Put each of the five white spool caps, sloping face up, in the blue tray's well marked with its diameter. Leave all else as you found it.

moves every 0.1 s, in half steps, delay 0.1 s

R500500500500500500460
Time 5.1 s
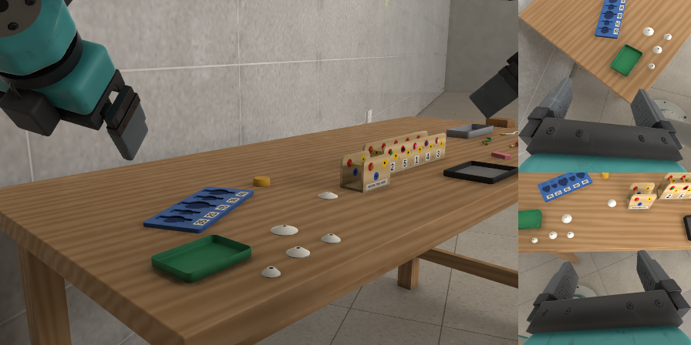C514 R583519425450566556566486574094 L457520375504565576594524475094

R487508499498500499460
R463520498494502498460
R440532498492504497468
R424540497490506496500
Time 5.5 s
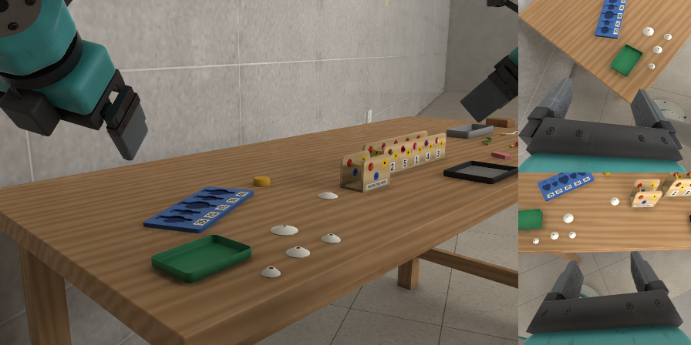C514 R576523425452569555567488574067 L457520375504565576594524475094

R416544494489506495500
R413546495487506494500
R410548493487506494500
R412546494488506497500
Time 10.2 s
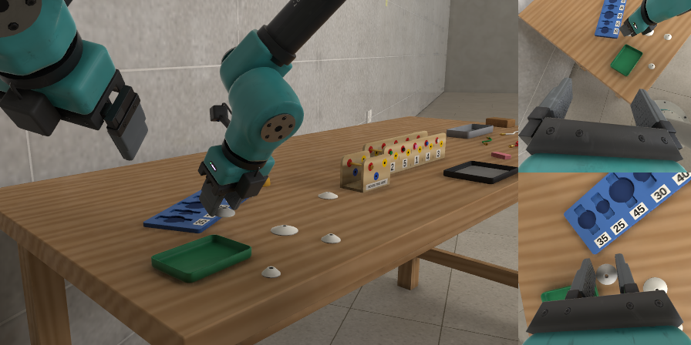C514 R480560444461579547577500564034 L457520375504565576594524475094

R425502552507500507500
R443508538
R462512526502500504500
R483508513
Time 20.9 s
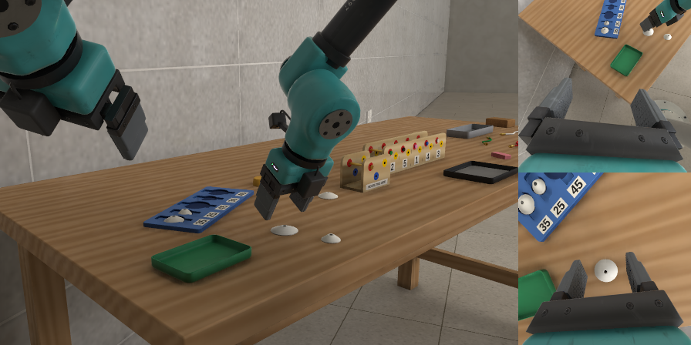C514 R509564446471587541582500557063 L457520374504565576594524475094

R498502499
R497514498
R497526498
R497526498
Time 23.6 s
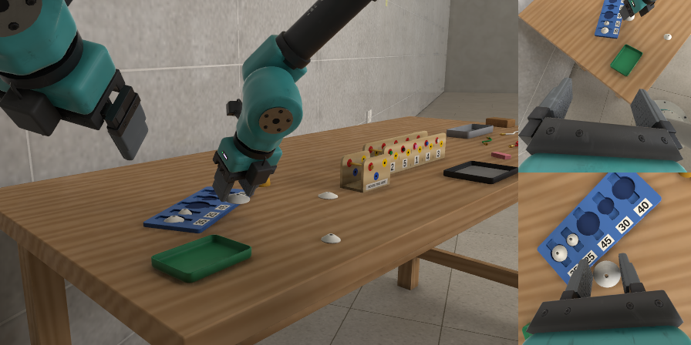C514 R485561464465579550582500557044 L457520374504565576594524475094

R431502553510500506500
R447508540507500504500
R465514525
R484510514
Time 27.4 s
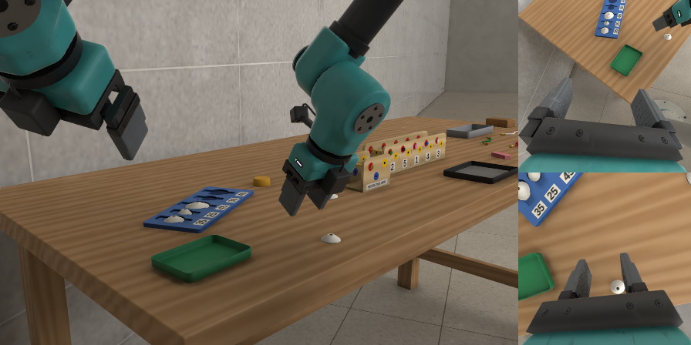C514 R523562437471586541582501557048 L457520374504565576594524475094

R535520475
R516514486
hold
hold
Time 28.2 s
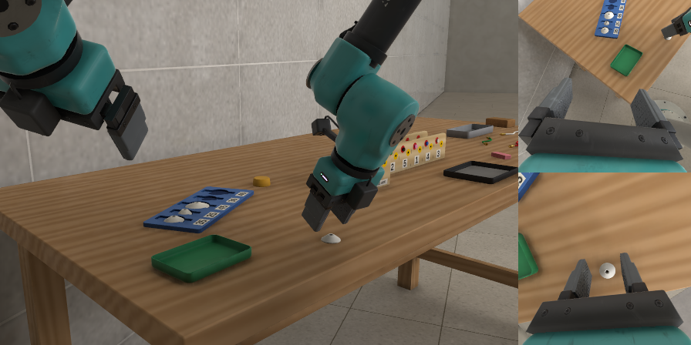C514 R526568434472587541582500557048 L457520374504565576594524475094

R499516502
R500512500
R500512500
hold
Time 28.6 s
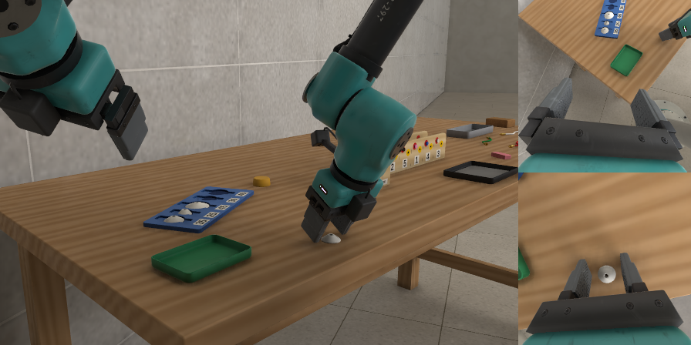C514 R526570435472587541582500557048 L457520374504565576594524475094

hold
hold
R500502500500500500478
hold
hold
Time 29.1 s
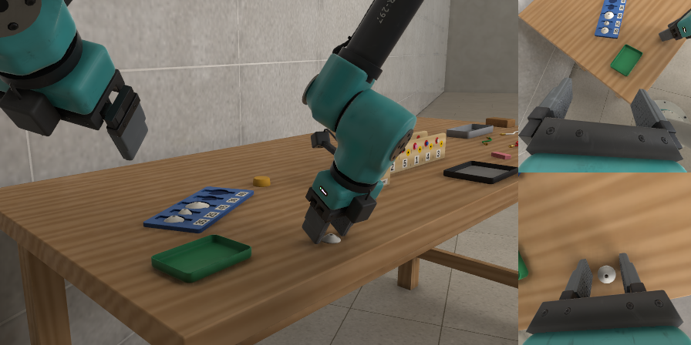C514 R526570434472587541582500557032 L457520374504565576594524475094

hold
hold
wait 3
R498478503
R491454511
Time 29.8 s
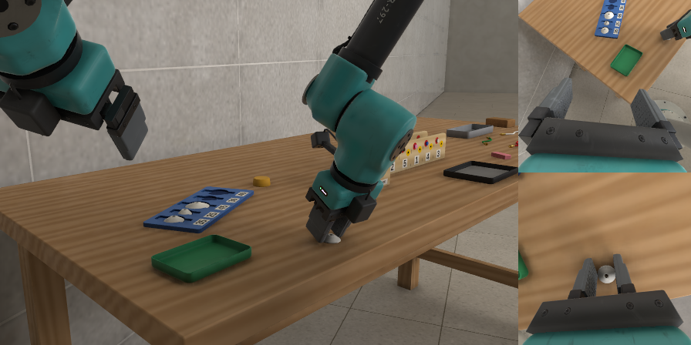C514 R526570435472587541582500557029 L457520375504565576594524475094

R469454530502500501500
R447468554503500502500
R434482567506500506500
R429492571507500507500
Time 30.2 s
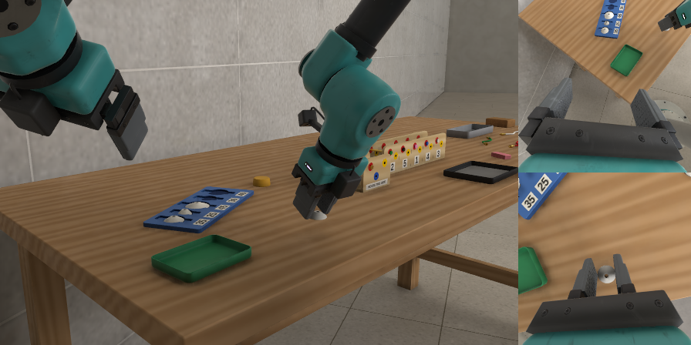C514 R516561445471585543582499557029 L457520374504565576594524475094

R428498573507500507500
R428498573507500507500
R428498573510498506500
R427498575510498506500
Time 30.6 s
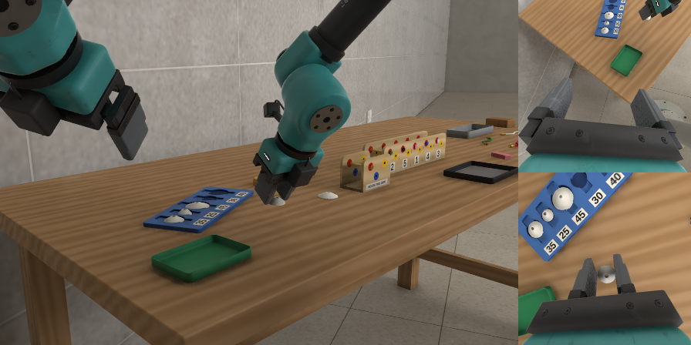C514 R500560461467581548582499557029 L457520375504565576594524475094

R427498575507500507500
R431498572507500507500
R432500571507500507500
R435502565506500506500
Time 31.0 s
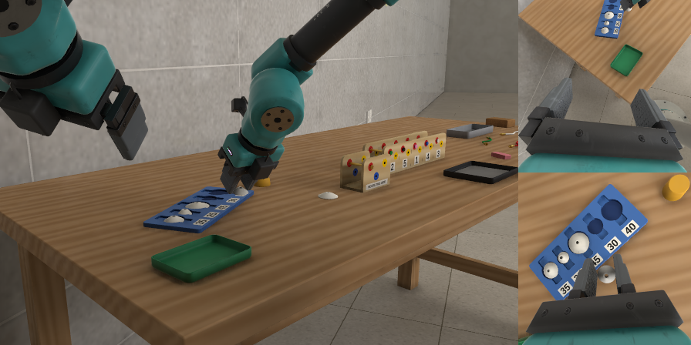C514 R485560477464577552582500557029 L457520375504565576594524475094

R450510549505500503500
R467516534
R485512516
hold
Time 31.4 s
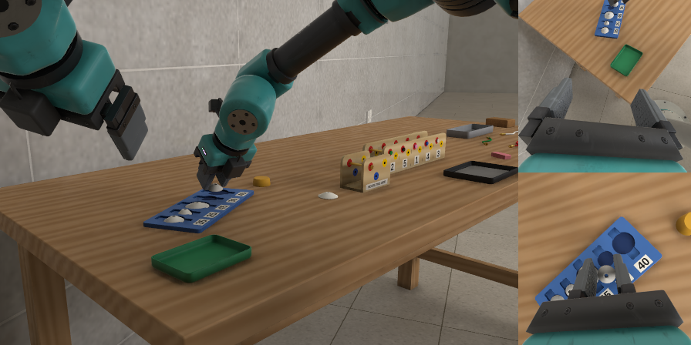C514 R477563485463576554582500557029 L457520375504565576594524475094

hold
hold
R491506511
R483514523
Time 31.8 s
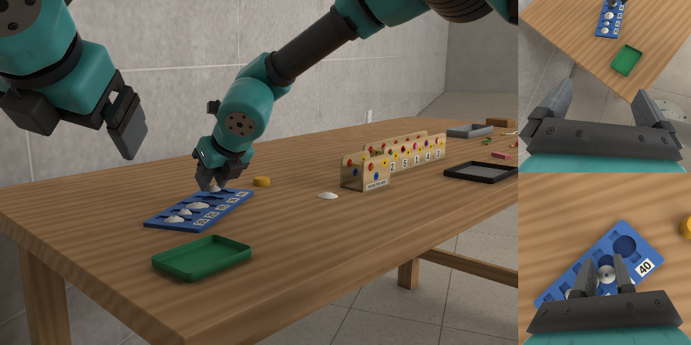C514 R476563486463576554582500557029 L457520374504565576594524475094

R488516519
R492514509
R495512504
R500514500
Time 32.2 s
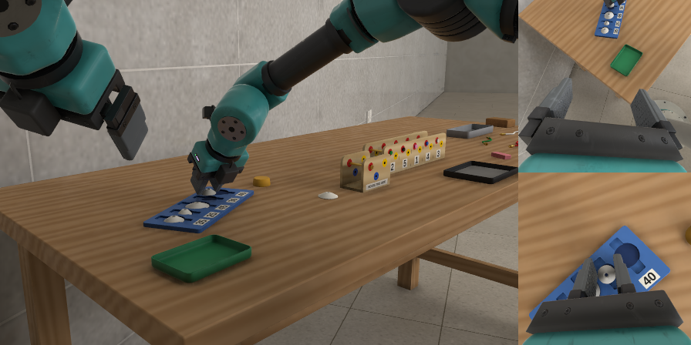C514 R474566489463576554582500557029 L457520375504565576594524475094

R500508500
hold
R500500500
hold
R500500500500500500510
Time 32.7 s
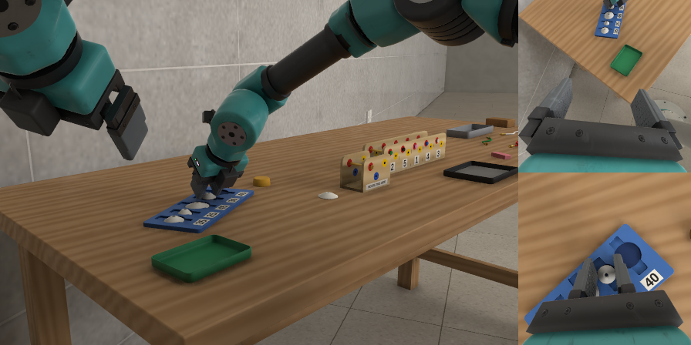C514 R474568489463576554582500557029 L457520374504565576594524475094

R500500500500500500507
hold
hold
hold
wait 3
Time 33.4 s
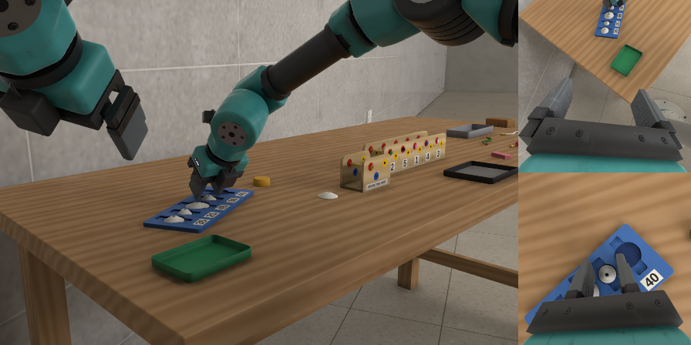C514 R474567489463576554582500557036 L457520374504565576594524475094

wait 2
R509476501
R522458502500500500522
R552462507497500498500
R582484509493500496500
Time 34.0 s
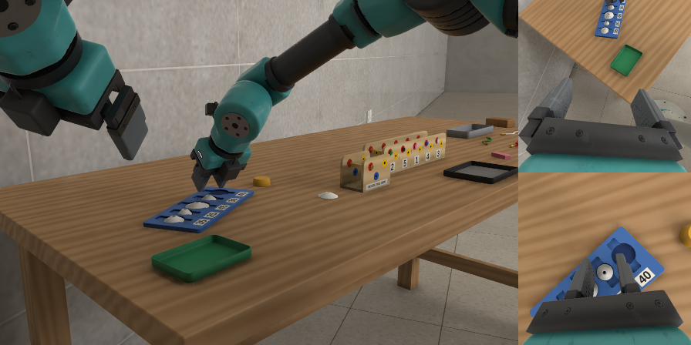C514 R478562489463576554582500557045 L457520374504565576594524475094

R599492512492500495500
R601500512492500495500
R603502513490500494500
R604502511491500492500
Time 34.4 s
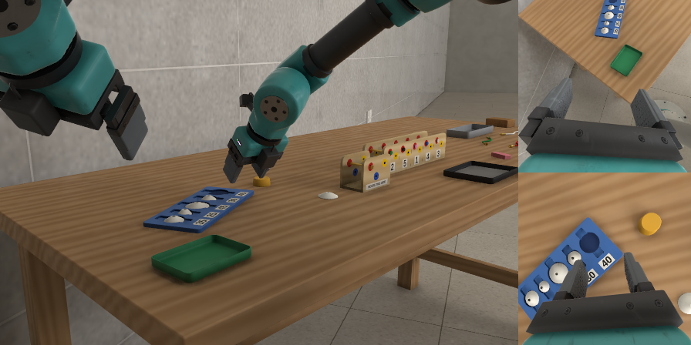C514 R499560491466580549582500557058 L457520374504565576594524475094

R606502512491500492500
R603504513490500494500
R599504512492500495500
R591508510493500496500
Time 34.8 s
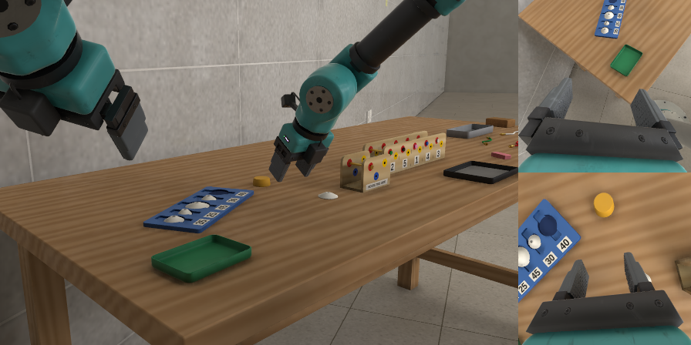C514 R522561494470585543582500557058 L457520374504565576594524475094

R567514507495500497500
R542520505
R519514503
hold
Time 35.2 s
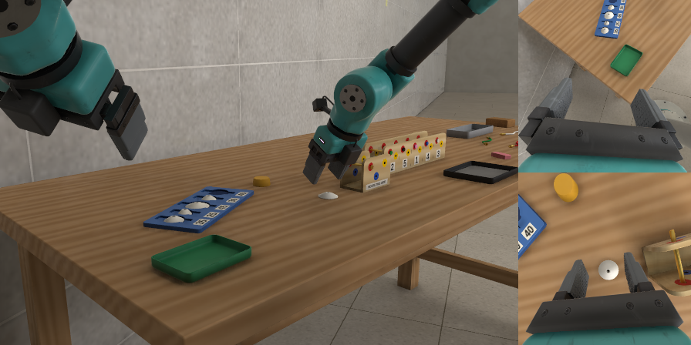C514 R535564495471587541582500557058 L457520374504565576594524475094

R500500500
hold
R498504499
R496514500
R494526498
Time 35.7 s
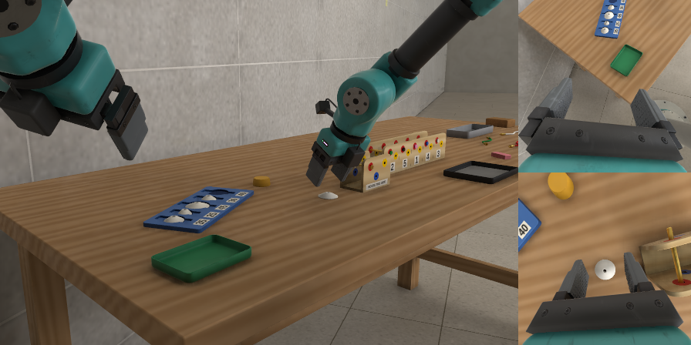C514 R535565495471587541582500557058 L457520374504565576594524475094

R494526498
R497518501
R498512499
R500510500
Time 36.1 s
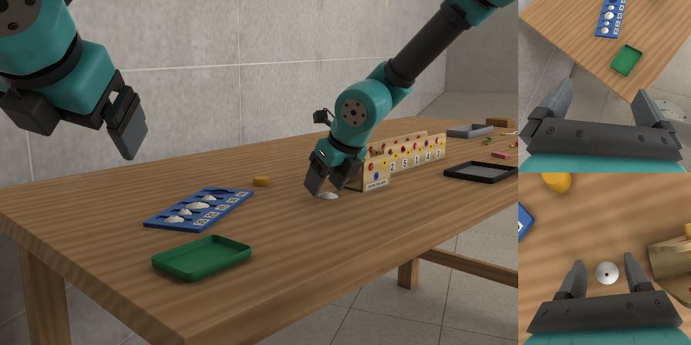C514 R534570495471587541582500557058 L457520375504565576594524475094

R500506500501498498500
hold
R500502500500500500500
R500502500500500500478
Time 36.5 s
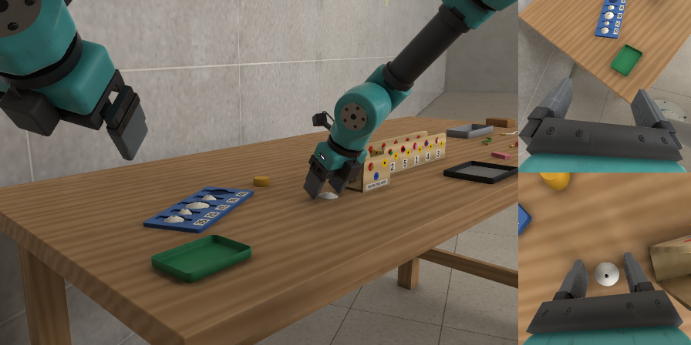C514 R534570495471587541582500558058 L457520374504565576594524475094

R500502500500500500500
hold
hold
hold
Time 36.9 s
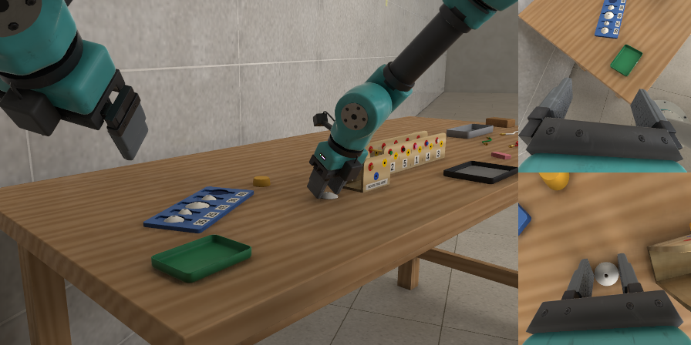C514 R534570495471587541582500558039 L457520374504565576594524475094

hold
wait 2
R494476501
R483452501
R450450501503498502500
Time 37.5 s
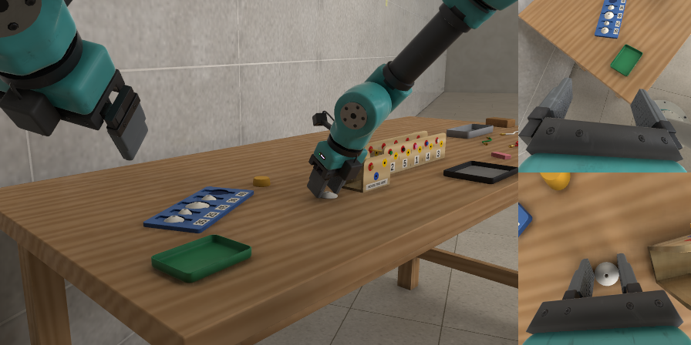C514 R533567495471587541582500557039 L457520374504565576594524475094

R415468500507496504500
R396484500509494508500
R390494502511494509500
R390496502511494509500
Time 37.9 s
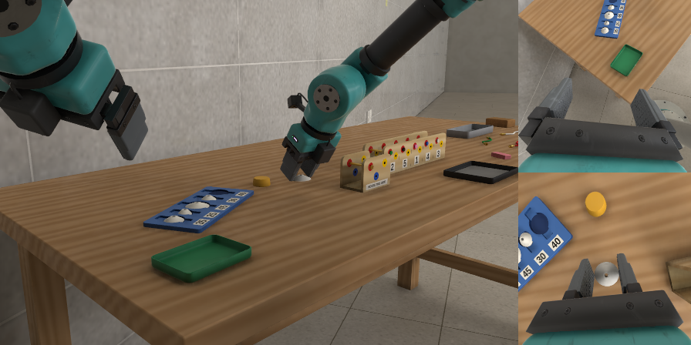C514 R514561495467583544580500560039 L457520374504565576594524475094

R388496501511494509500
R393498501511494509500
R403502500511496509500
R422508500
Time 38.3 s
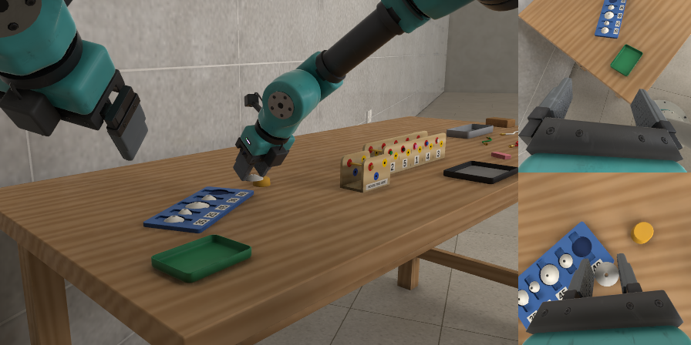C514 R488561496459576550577500564039 L457520375504565576594524475094

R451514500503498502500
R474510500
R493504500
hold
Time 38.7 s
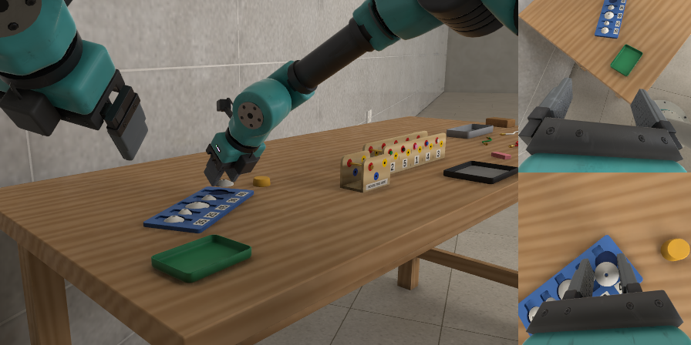C514 R481562496458575550577500564039 L457520375504565576594524475094

hold
R493508512
R483514523
R484516518
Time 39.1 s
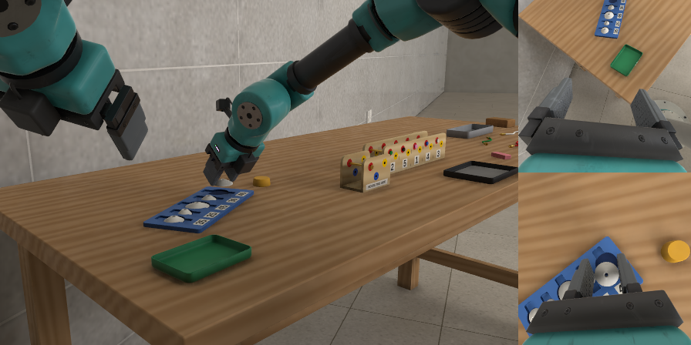C514 R479564498458576550577500564039 L457520375504565576594524475094

R492512509
R498514503
R499514502
R500508500
